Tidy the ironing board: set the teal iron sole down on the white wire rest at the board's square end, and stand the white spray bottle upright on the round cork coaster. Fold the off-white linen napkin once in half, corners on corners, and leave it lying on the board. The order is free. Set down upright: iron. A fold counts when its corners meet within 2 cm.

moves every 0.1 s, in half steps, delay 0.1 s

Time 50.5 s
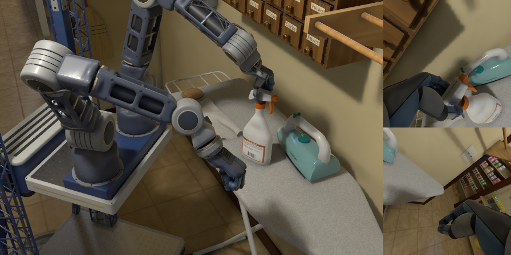C534 R524674450500600500592500461000t511533604i516541605m505536560r492534554e421604469 L555666545500600499428499430036t513485604i517437606m503436605r490436602e470592573

Lt500496500i500506500m500505500r500505500
Li500506500m500505500r500505500
Lt499496500i500506500m500505500r500506500
Lt499501500i500506500m500505500r500506500
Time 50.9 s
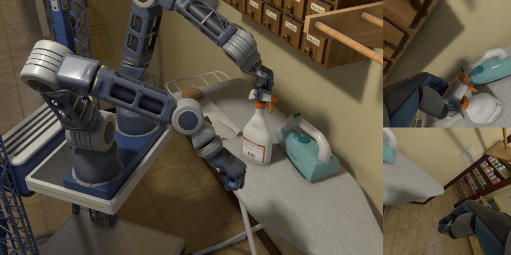C534 R524674450500600500592500461000t511533604i516541605m505536560r492534554e421604469 L555666545500600499428499430026t513482604i517444606m503442605r490442602e470592573

Li500506500m500505500r500506500
Li500501500m500505500r500506500
Lm500505500r500506500
Lm500505500r500506500
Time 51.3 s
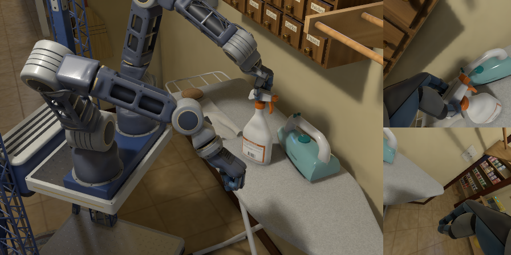C534 R524674450500600500592500461000t511533604i516541605m505536560r492534554e421604469 L555666545500600499428499430023t512483604i517447606m503449606r489450603e470592573

Lt500498500i500502500m500501500r500501499
Lt501485497i500509497m500502498r500503499
Lt503473492i499515494m500505497r500504498
Lt503467488i499517492m501509495r501505498
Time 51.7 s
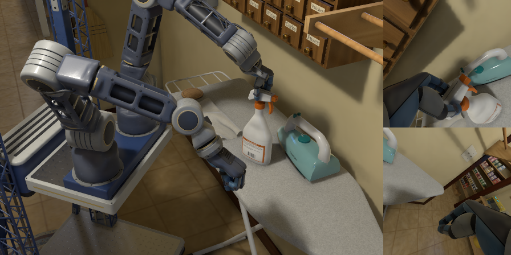C534 R524675450500600500592500461000t511533604i516541605m505536560r492534554e421604469 L555666545500600499428499430020t513482604i518450605m503450605r489451603e470592573

Lm501508496r501506498
Li500518492m501509496
L497498500i501518493r501505498
L497488500
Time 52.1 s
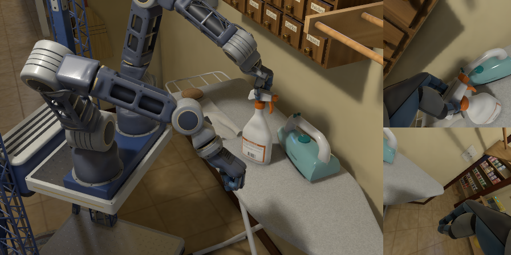C534 R524674450500600500592500461000t511533604i516541605m505536560r492534554e421604469 L555666545499600499428499430018t513481604i515450605m504450605r489452602e470592573

L497476500
L497460497
L497452497
L496450499
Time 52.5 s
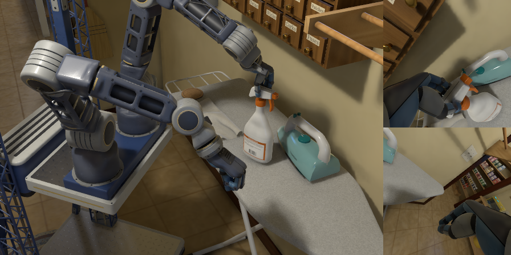C534 R524674450500600500592500461000t511533604i516541605m505536560r492534554e421604469 L555661545499600499428499430018t514482605i523451605m504451605r490451603e468592573

L497460500
L497476500
hold
hold
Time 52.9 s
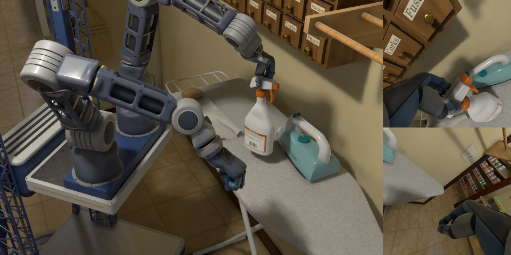C534 R524674450500600500592500461000t511533604i516541605m505536560r492534554e421604469 L555655546499600500428499430018t514482605i523451605m504451605r490451603e467591574

hold
hold
hold
L496496496i494517492m500508497
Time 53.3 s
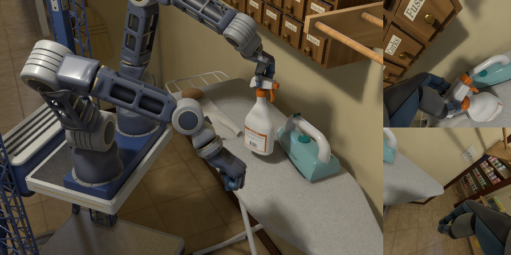C534 R524674450500600500592500461000t511533604i516541605m505536560r492534554e421604469 L555655546500600499428499430018t514482605i523451605m504451605r490451603e467591574

hold
hold
hold
hold
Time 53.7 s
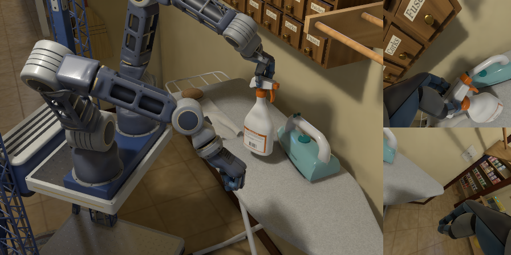C534 R524674450500600500592500461000t511533604i516541605m505536560r492534554e421604469 L555655545500600500428499430018t514481605i522451605m504450605r490451603e467591574

L497496500
hold
Lt503468487i495518491r500506497
hold
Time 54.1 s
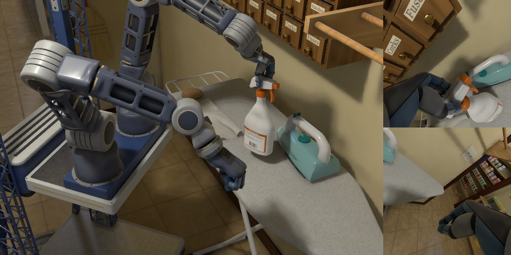C534 R524674450500600500592500461000t511533604i516541605m505536560r492534554e421604469 L555655545500600500428499430018t514481605i521451605m504450605r490451602e467591574

hold
hold
hold
Lt500469488i499519492r501504499
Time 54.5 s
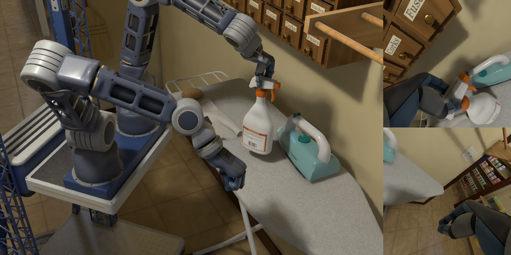C534 R524674450500600500592500461000t511533604i516541605m505536560r492534554e421604469 L555655545500600499428499430018t515481604i518450605m504451605r489452602e467591574

hold
hold
L490496513500502500500
L480496531
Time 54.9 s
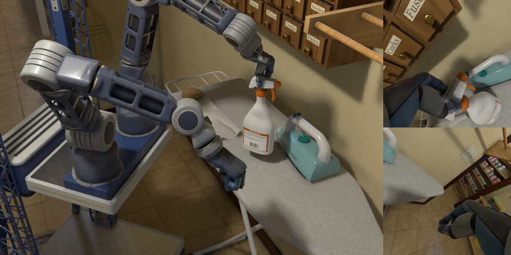C534 R524675450500600500592500461000t511533604i516541605m505536560r492534554e421604469 L554655546500600499428499431018t515480604i515449606m504451605r490453602e466591574

L467494555500502500500
L459494573500504500500t498470488i502519492
L453494587500504500500
L449494591500504500500
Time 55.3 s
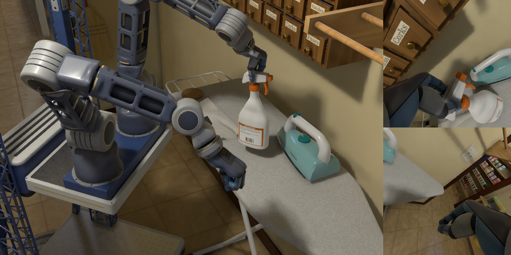C534 R524674450500600500592500461000t511533604i516541605m505536560r492534554e421604469 L548655559500600499427499432018t515480604i516449606m504451605r490453602e451589577

L448494592500506500500
L449494591500506500500
L450494593500504500500
L450494593500504500500e449508496
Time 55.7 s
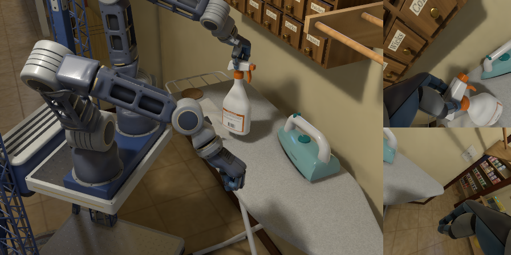C534 R524675450500600500592500461000t511533604i516541605m505536560r492534554e421604469 L536655582500600499424499435018t514480604i517449606m504450606r490452602e434590579

L448494592500506500500
L448494592t498470488m500509495
L450494593500504500500
L450494593500506500500
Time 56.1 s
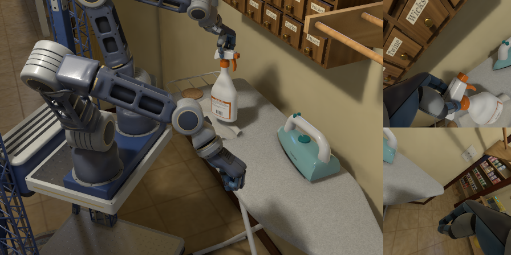C534 R524674450500600500592500461000t511533604i516541605m505536560r492534554e421604469 L526654602500600499422499438018t514480604i517449606m504450605r490452602e423593579

L449494594
L448494592501504501500
L449494591501506501500
L450494593500506500500
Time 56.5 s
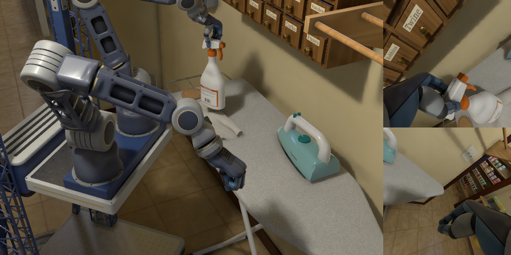C534 R524675450500600500592500461000t511533604i516541605m505536560r492534554e421604469 L517654620499600499419499441018t514480604i517449606m504450605r490452602e416596582

L449494594500504500500
L450494590500504500500t498470488m500509496
L455496580500504500500e498502535
L462500567e502502534
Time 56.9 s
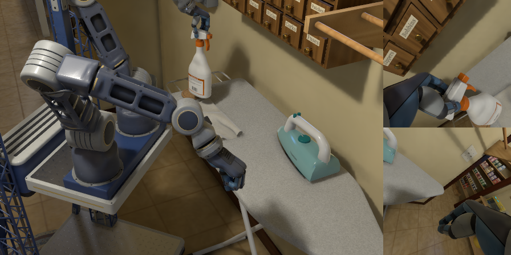C534 R524674450500600500592500461000t511533604i516541605m505536560r492534554e421604469 L506654642500600499417499444018t513480604i517449606m503450605r490452602e412597588

L474508548501502501500
L481516532
L485522522
L488524517
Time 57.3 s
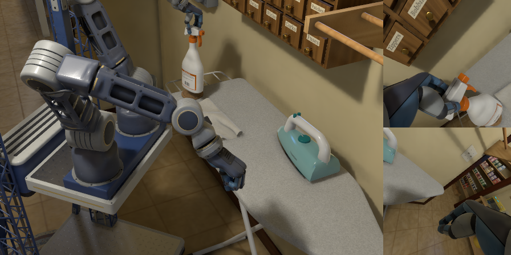C534 R524675450500600500592500461000t511533604i516541605m505536560r492534554e421604469 L502657650499600499417499445018t513480604i517449606m503450605r490452602e412598592

L491520508
L494514503
L496512499
L497510497
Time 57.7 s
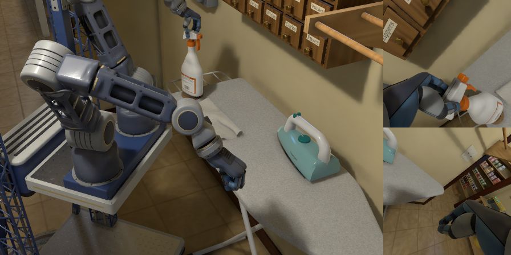C534 R524674450500600500592500461000t511533604i516541605m505536560r492534554e421604469 L501662653499600499417499445018t513480604i517449606m503450605r490452602e413598593

hold
L496498499
hold
hold
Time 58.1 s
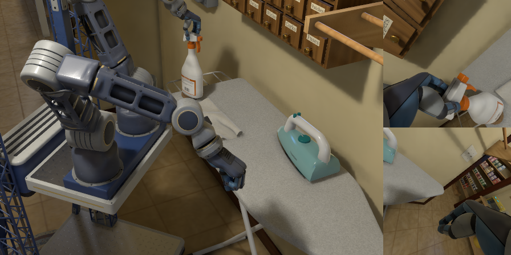C534 R524674450500600500592500461000t511533604i516541605m505536560r492534554e421604469 L501663653499600499417499445018t513480604i517449606m503450605r490452602e413597593

Lt498470488
hold
L497498497
L497502497
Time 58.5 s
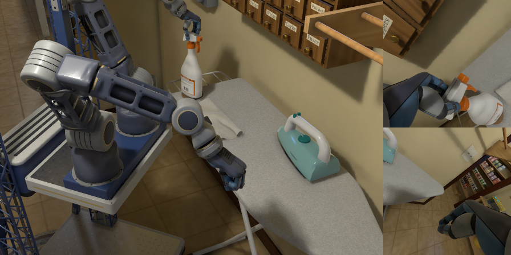C534 R524674450500600500592500461000t511533604i516541605m505536560r492534554e421604469 L501663653499600499417499445018t512480604i517449606m503450605r490451602e413597593

L496504499
L496504499
L497496497
hold
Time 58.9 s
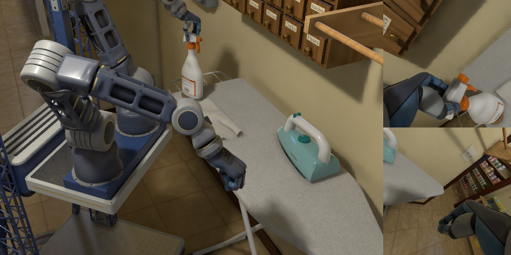C534 R524674450500600500592500461000t511533604i516541605m505536560r492534554e421604469 L501664652499600499417499445018t512480604i517449606m503450605r490451602e413597593

L497496500
hold
L496496499
hold
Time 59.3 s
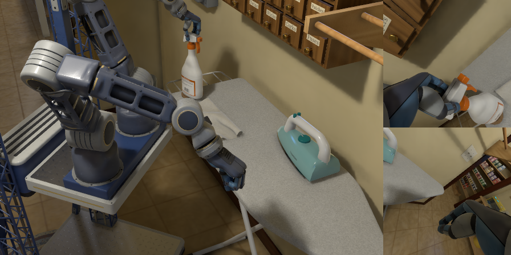C534 R524674450500600500592500461000t511533604i516541605m505536560r492534554e421604469 L501664652499600499417499445018t512480604i517449606m503450605r490451602e413597593

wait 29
Lt500470488m501510495r500504498
Lt500471489m501509495
L496500499t500486496i500509497m500505498r500502499
Lt500501500i500499500m499500500r501500500
Lt500502500i500497500m500498500r500498500
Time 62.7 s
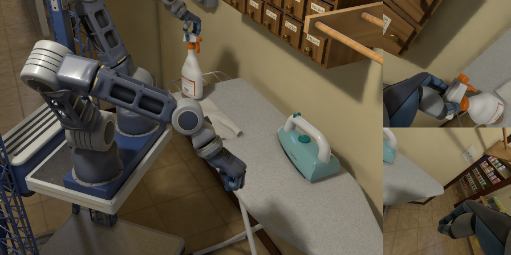C534 R524674450500600500592500461000t511533604i516541605m505536560r492534554e421604469 L501664653499600499417499445021t512483604i517448606m503450605r490451602e413597593

Lt500503500i500495500m500495500r500495500
Lt500508499i500487499m500490499r500486500
Lt500521499i500478500m500480500r500475500
Lt501524499i500478500m500477500r500477500
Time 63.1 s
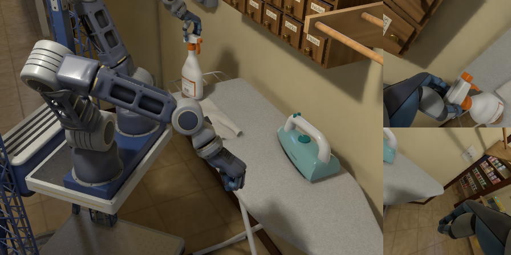C534 R524675450500600500592500461000t511533604i516541605m505536560r492534554e421604469 L501664653499600499417499445041t512491604i517436606m503439605r490437603e413597593

Lt500514499i501486500
Lt500501500r500493499
Lt500494501
Lr500499500
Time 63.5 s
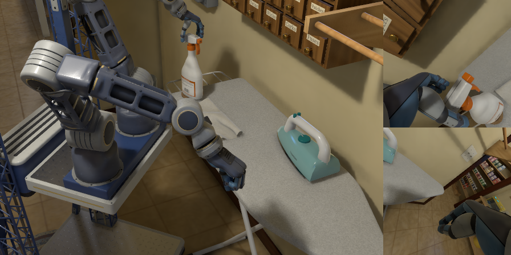C534 R524675450500600500592500461000t511533604i516541605m505536560r492534554e421604469 L501664653499600499417499445067t512502604i518422606m503422605r490421602e413597593

hold
L497490497
L497474497
L499458496
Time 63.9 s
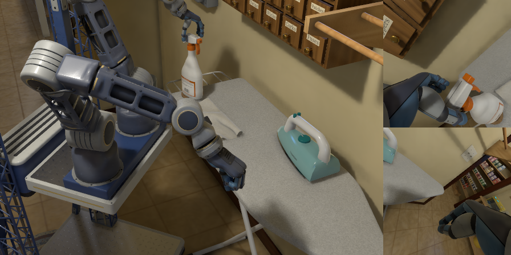C534 R524675450500600500592500461000t511533604i516541605m505536560r492534554e421604469 L501660652499600499417499445065t513500605i518422606m503422605r490421602e413598593

L502446493
L517458472501502499500
L536482443
L549502422501504499500
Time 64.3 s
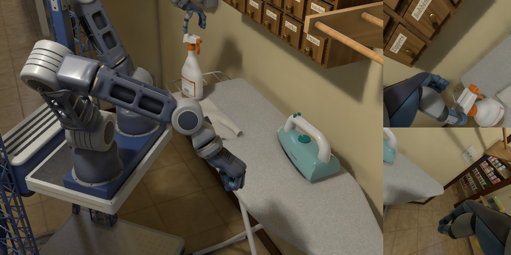C534 R524675450500600500592500461000t511533604i516541605m505536560r492534554e421604469 L507653644499600500416500446065t513500605i518422606m503422605r490421602e413597590

L558508413501506499500
L561510411501506499500
L561512411501504499500
L561516411501504499500
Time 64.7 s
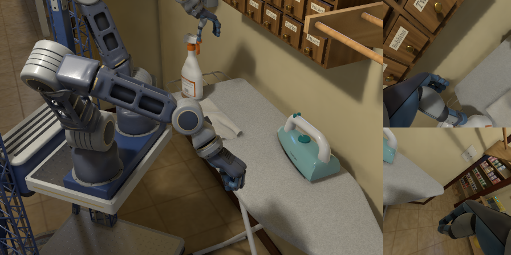C534 R524675450500600500592500461000t511533604i516541605m505536560r492534554e421604469 L519655628500600502414501449065t513500605i518422606m503422605r490421602e419594586

L561520411501504499500
L561522413501504499500
L564526416501504499500
L565530418501504499500
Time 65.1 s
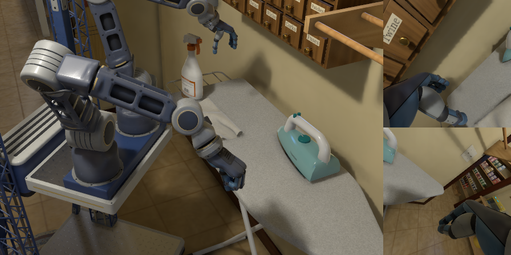C534 R524675450500600500592500461000t511533604i516541605m505536560r492534554e421604469 L535661607500600503413502451065t513500605i518422606m503422605r490421602e431591582

L564530419501502499500
L564532419501502499500
L564534419501504499500
L565534420501504499500
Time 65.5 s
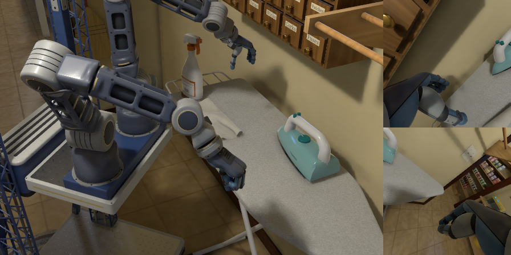C534 R524675450500600500592500461000t511533604i516541605m505536560r492534554e421604469 L548667592500600504412503453065t513500605i518422606m503422605r490421602e447589580

L566532422501504499500
L568532421
L569532422501502499500
L569530425503504497500
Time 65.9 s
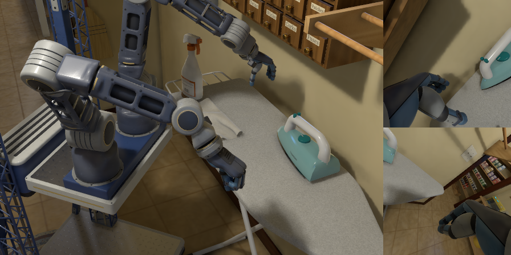C534 R524674450500600500592500461000t511533604i516541605m505536560r492534554e421604469 L563674575501600506411503455065t513500605i518422606m503422605r490421602e466591578

L571530423
L571530423501504499500
L572530425501504499500
L569528428501504499500
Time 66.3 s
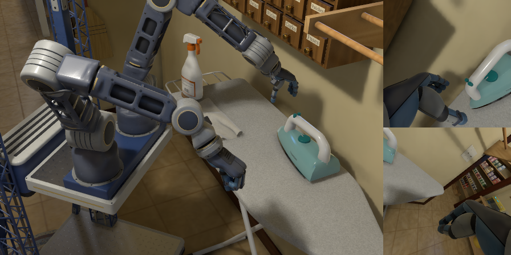C534 R524674450500600500592500461000t511533604i516541605m505536560r492534554e421604469 L582681557502600507410504458065t513500605i518422606m503422605r490421602e485597572

L566528430501504499500
L555522444
L537516461501502499500
L519508476501502499500
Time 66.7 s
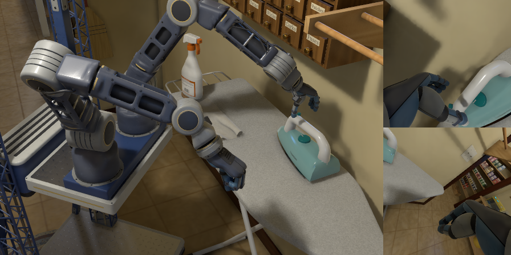C534 R524675450500600500592500461000t511533604i516541605m505536560r492534554e421604469 L592685547502600508409505459065t513500605i518422606m503422605r490421602e498605566

hold
L499500499
hold
hold
hold
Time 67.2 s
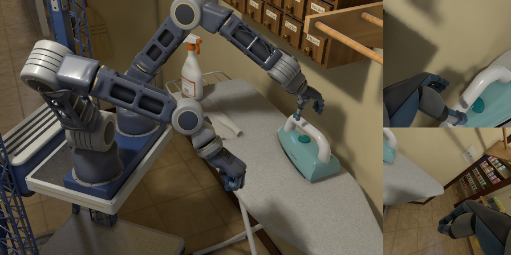C534 R524675450500600500592500461000t511533604i516541605m505536560r492534554e421604469 L593686546502600508409505460065t513500605i518422606m503422605r490421602e499606565

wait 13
L497514500t500498500i500502500m501504500r500503500
L497530500t500496500i500504500m501505500r500505500
L497542497500502500500m500505500r500505500
L497546497t500496500i500504500m500503500
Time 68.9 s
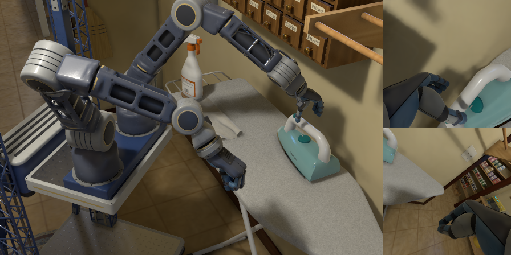C534 R524675450500600500592500461000t511533604i516541605m505536560r492534554e421604469 L593690546502600508409505460060t513498605i518425606m504426605r490425602e500608564

L497542497t500501500i500499500m500501500r500502500
L497536500t500492500i500504500m500503500
L497520500501502499500t500498500i500501500m500501500
L497508497t500490500i500506500m500503500
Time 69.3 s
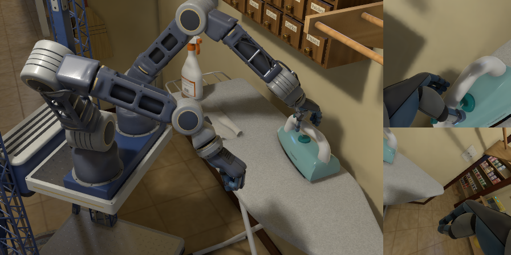C534 R524675450500600500592500461000t511533604i516541605m505536560r492534554e421604469 L593698546502600508408505461053t513493605i518427606m503429605r490427602e503610562

L497502497500500500500t500501500i500500499m500499500
Li500499500
hold
hold
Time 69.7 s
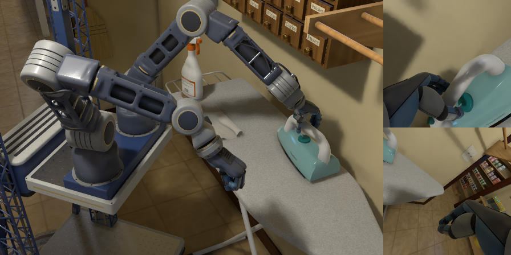C534 R524675450500600500592500461000t511533604i516541605m505536560r492534554e421604469 L593699546502600508408505461051t513492605i518428605m503429605r490427602e503610562

Lt500498500i500503500m500504500r500503500
Lt500497500i500504500m500505500r500505500
Li500504500m500505500r500505500
Lt500497500i500505500m500505500r500505500
